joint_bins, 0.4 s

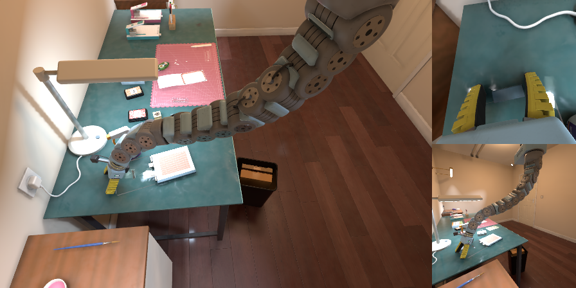R joints 56 14 11 7 34 -15 -30, 348 -665 13, 32 -44 -84, -82 -57 -1, 74. Torso joints 454. Base. Camera 661 -132 920, -57 -13 -81, -26 97 2

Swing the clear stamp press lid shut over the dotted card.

128 128 128 128 128 128 127 112 128 128 128 128
